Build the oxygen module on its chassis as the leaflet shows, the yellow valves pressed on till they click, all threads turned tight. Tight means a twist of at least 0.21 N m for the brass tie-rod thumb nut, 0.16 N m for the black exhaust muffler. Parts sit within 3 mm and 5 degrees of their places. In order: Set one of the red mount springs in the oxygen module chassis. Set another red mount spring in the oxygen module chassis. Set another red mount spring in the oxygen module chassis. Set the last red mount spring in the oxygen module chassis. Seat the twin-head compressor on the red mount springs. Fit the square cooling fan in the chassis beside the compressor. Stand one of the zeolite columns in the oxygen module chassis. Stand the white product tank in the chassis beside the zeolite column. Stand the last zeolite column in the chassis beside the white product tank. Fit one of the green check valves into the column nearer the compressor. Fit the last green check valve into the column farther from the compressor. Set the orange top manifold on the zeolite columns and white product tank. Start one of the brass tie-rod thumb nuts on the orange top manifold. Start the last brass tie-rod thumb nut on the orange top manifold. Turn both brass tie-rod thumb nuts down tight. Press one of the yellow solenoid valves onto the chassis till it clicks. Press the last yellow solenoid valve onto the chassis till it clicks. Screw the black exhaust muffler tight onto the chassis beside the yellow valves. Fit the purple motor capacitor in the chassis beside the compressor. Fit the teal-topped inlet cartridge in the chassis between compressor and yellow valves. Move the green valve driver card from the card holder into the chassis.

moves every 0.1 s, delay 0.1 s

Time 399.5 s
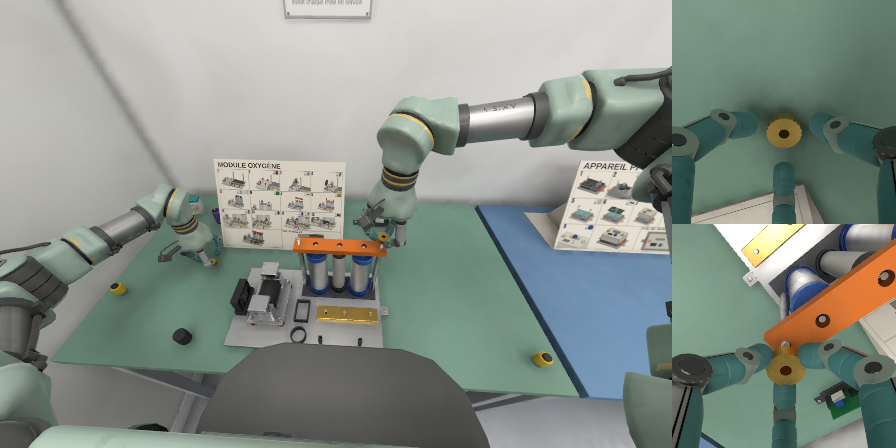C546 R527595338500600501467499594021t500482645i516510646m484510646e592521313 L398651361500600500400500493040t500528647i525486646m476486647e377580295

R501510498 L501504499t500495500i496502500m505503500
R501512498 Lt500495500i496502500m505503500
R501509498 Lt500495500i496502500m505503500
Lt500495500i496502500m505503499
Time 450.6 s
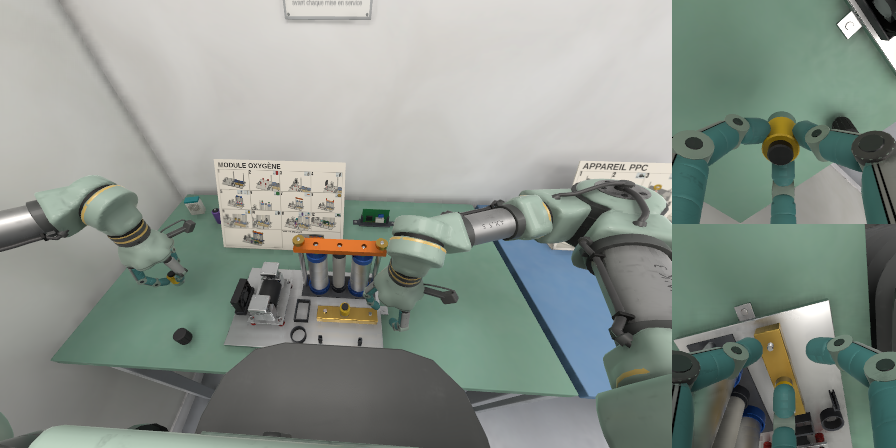C546 R535624311499600500425499434038t500473646i523514647m476514647e607557311 L405619329500600500594500466019t500516646i517490646m485491646e361546277

R542506531500500499500 L561480492500517500500
R535505530 L561479491500517500500
R523503520 L561479491500517499500
L561480491500518499500
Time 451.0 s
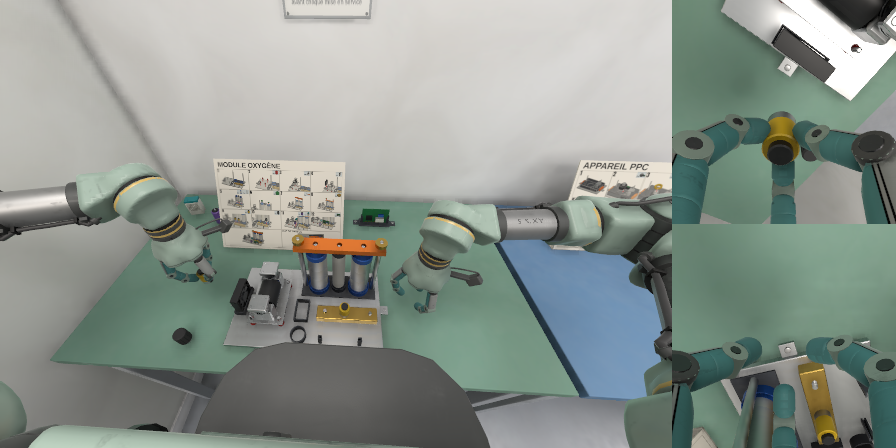C546 R549627322499600500425500434038t500473646i523514647m476514647e617555303 L427612326499600500584501446019t500516646i517490646m485491646e370540291

L561480491500518499500
L561480491499517499500e545479545
L562480491499517500500e548480544
L562480491500517500500e553481541
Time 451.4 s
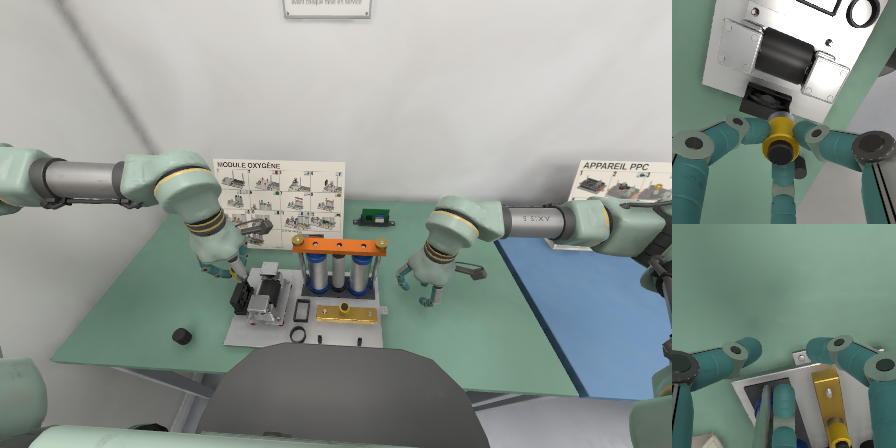C546 R551627323500600500425500434038t500473646i523514647m476514647e617555302 L450605323500600500570500428019t500516646i517490646m485491646e386533308

L562481491500517500500
L561484491500517499500
L561492491500517499500
L559505491500518499500
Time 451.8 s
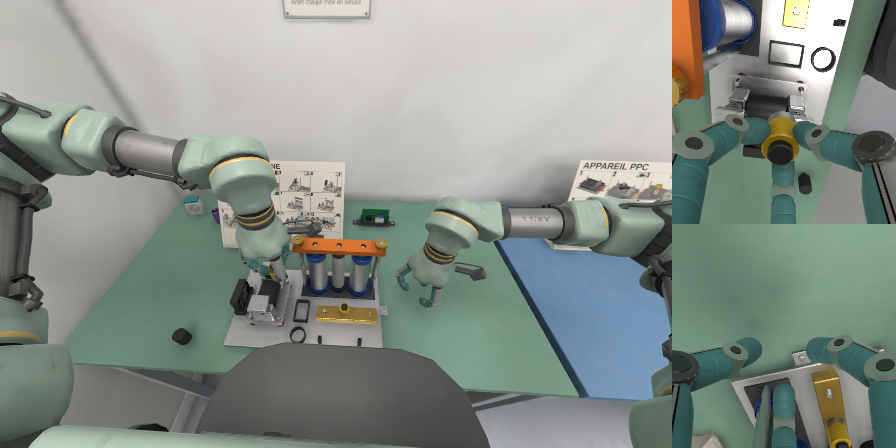C546 R550627323500600500425500434038t500473646i523514647m476514647e616555302 L473599320500600500552500414019t500516646i517490646m485491646e407527321

L549524493500518499500
L536542494500517499500
L520555496500517499500t500468478i461523464m539523463
L508559498500517499500
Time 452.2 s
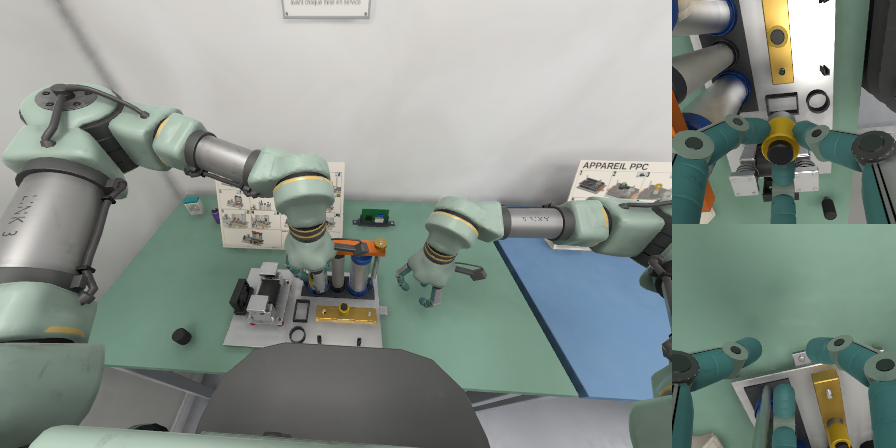C546 R550627323500600500425500434038t500473646i523514647m476514647e616555302 L490610318500600500531500405019t500516646i517490646m485491646e424535329

L501555498500516500500
L499548498501513500500
L499538498501510499500
L499528499501506499500
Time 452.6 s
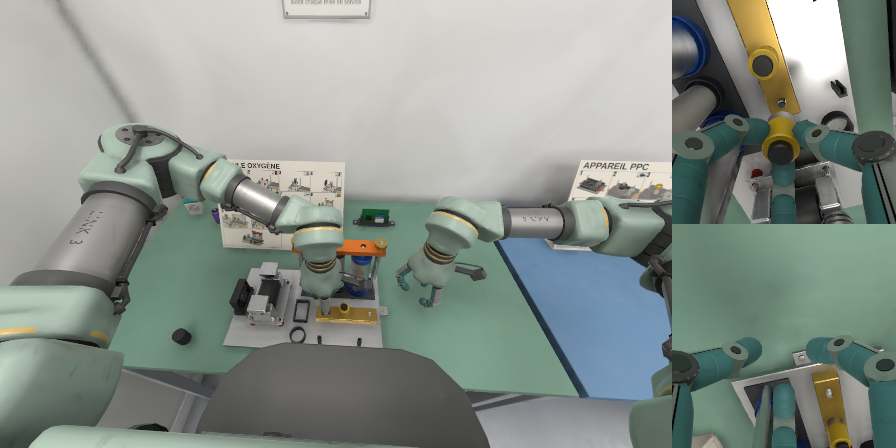C546 R550627323500600500425500434038t500473646i523514647m476514647e616555302 L492630317500600500512500401019t500516646i517490646m485491646e428548331

L499515499500504500500
Lt500473483i466521472m535521471
Lt500477487i470519478m530518478
hold
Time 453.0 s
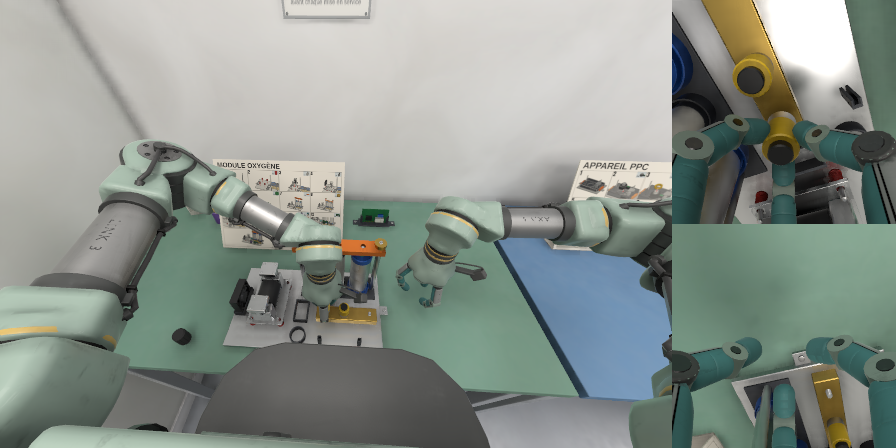C546 R550627323500600500425500434038t500473646i523514647m476514647e616555302 L492636317500600500507500400020t500516646i517490646m485491646e429550332

Lm530518477
hold
L499499499
R498499499 L498499499
R497499499 L498500499
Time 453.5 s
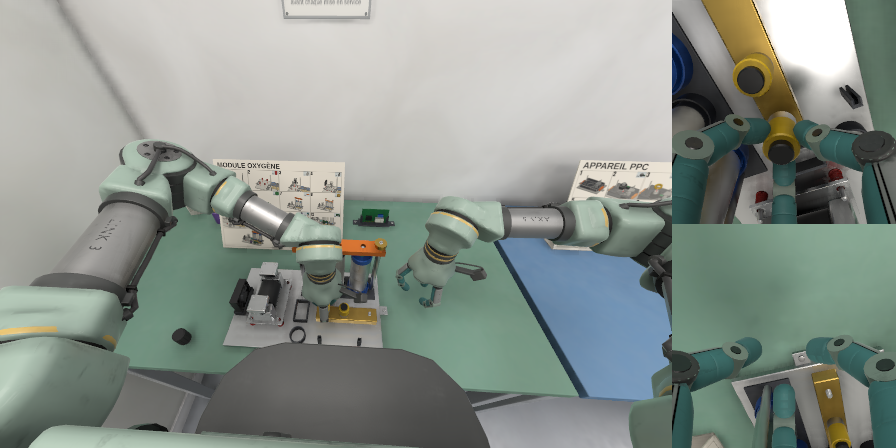C546 R550627323500600500425500434038t500473646i523514647m476514647e616555302 L492636317500600500507500400020t500516646i517490646m485491646e429550332

L498500499
hold
hold
hold
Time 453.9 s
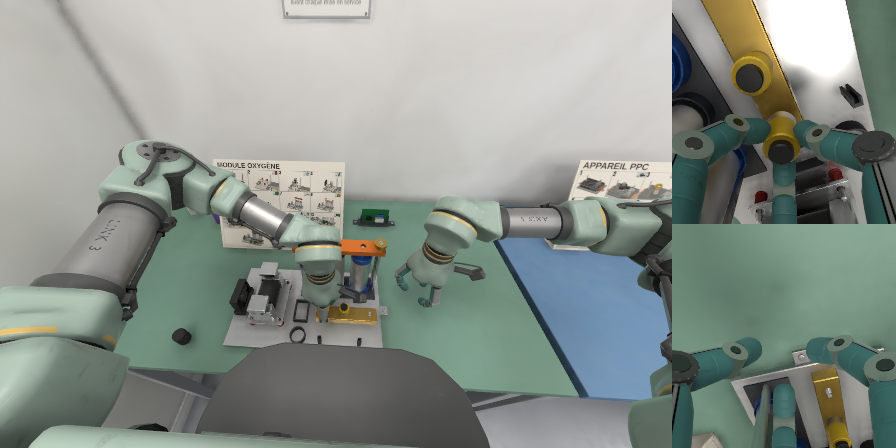C546 R550627323500600500425500434038t500473646i523514647m476514647e616555303 L492636317500600500507500400020t500516646i517490646m485491646e429551332

L499500499
L498502500
L498503500
L499503499
L499503499
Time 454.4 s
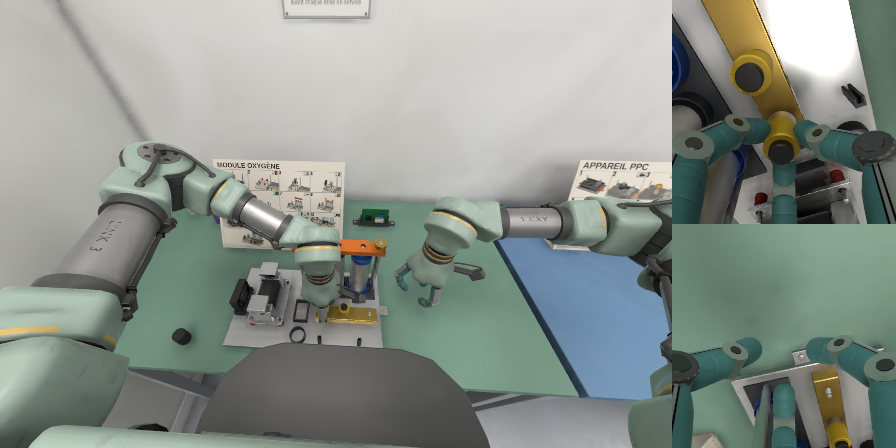C546 R550627323500600500425500434038t500473646i523514647m476514647e616555303 L491638318500600500507500400020t500516646i517490646m485491646e428551332

L499504498
L499506499
L499509499t500475485i469520475m532518475
L499512499t500472482i465521471m535520471
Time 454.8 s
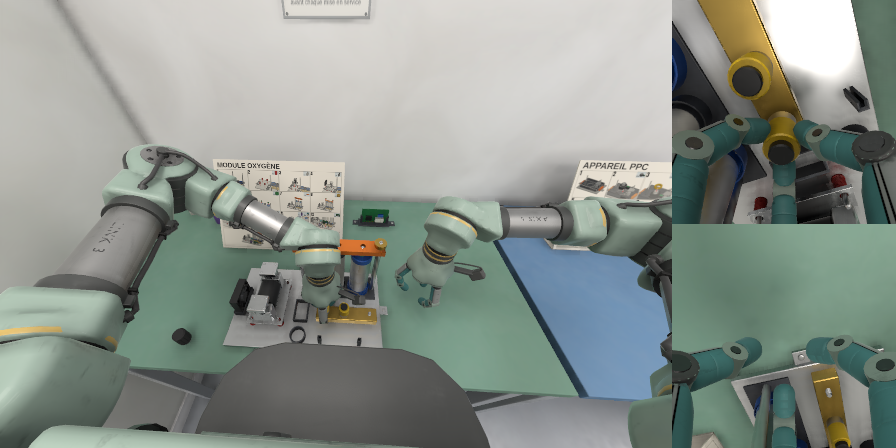C546 R550627323500600500425500434038t500473646i523514647m476514647e616555303 L491639318500600500507500400020t500516646i517490646m485491646e428553332

L499514499t500469479i463523466m538521466
R499499500 L498516499t500467477i461522466m539522464
L499515499
L499515499
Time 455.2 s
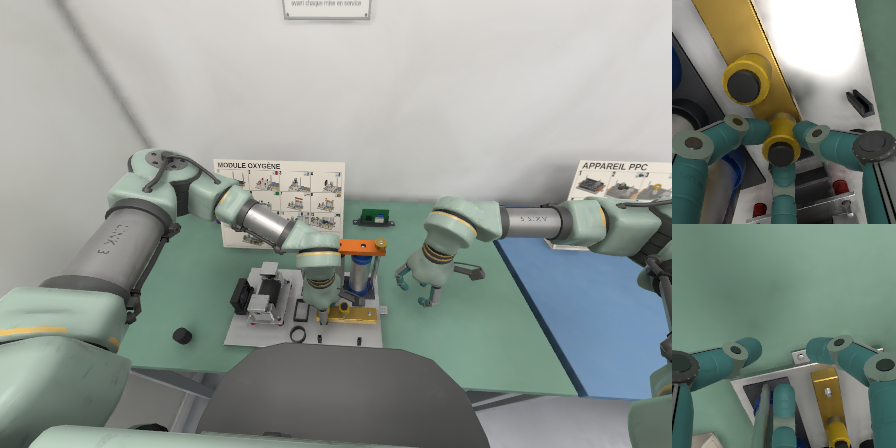C546 R550627324500600500425500434038t500473646i523514647m476514647e616556304 L492641318500600500507500400019t500516645i516490645m485491645e429554333

L499514500500499500500
L498511500
L498507500
L499504500
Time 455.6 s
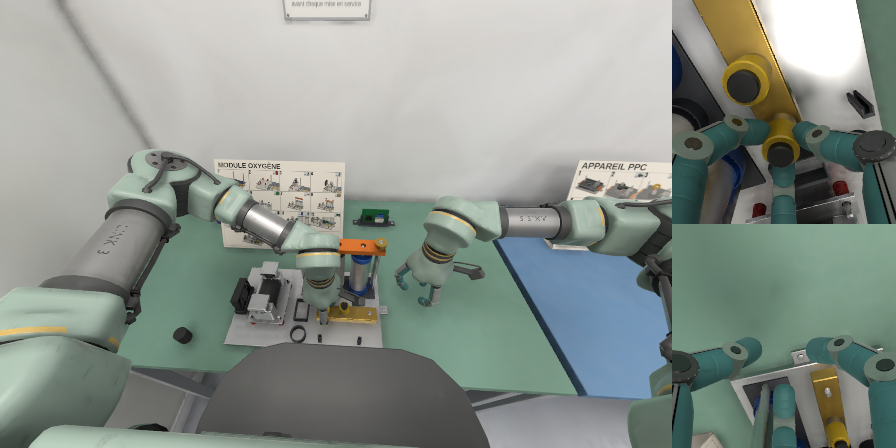C546 R550627324500600500425500434038t500473646i523514647m476514647e616556304 L492641319501600501508501400019t500516645i517490645m485491645e429554333

L499501499
L499501499500500500500
L499501499
hold
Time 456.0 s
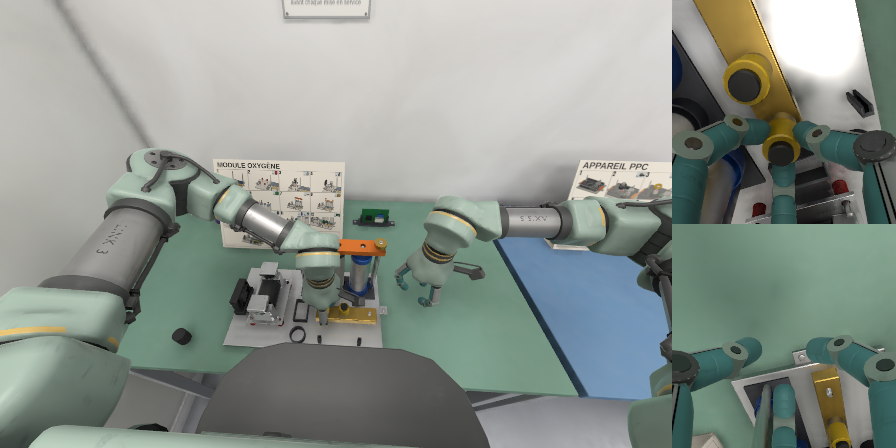C546 R550627324500600500425500434038t500473646i523514647m476514647e616555303 L491641318500600500508500400019t500516645i517490645m485491645e429554332

hold
L499499499
L499497500
L499496500
Lt500471482i466520473m534520472
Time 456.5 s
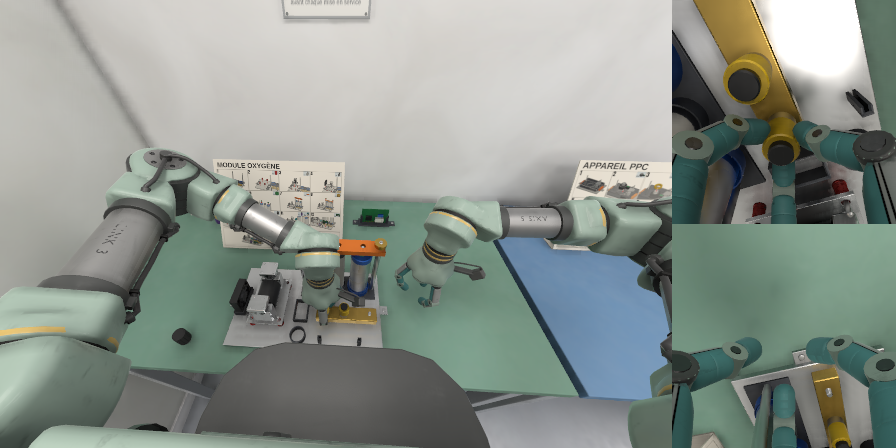C546 R550627323500600500425500434038t500473646i523514647m476514647e616555303 L491641318500600500508500400019t500516645i517490645m485491645e428554332

Lt500473483i467519475m533519474
L499497499t500469480i464521470m536521469
Lt500467477i461523466m539522464
Lt500474484i469518477m532518476
Lt500491496i488507494m512507494
Lt500501500i501500500m499500500
Lt500502500i501499500m498499500
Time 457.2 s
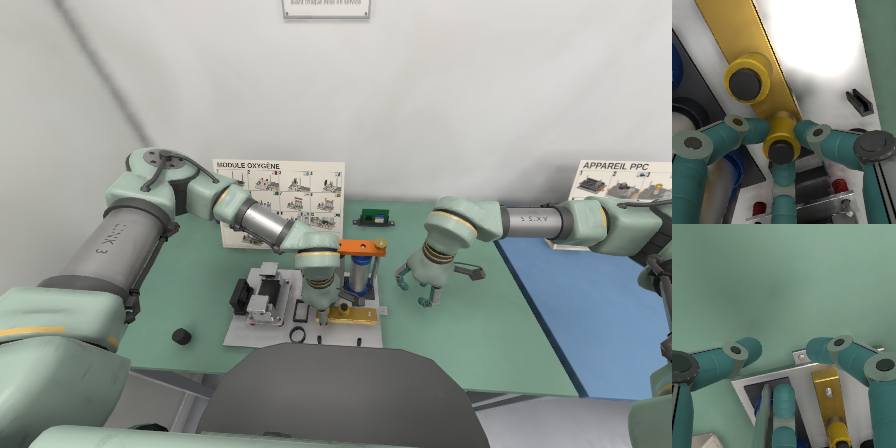C546 R550627323500600500425500434038t500473646i523514647m476514647e616555303 L491640318500600500508500400022t500518646i518489646m484491646e428554332

Lt500503500i502499500m498499500
Lt500503499i502498499m497498499
Li502498500
L499499499t500503500i501499500m497498500
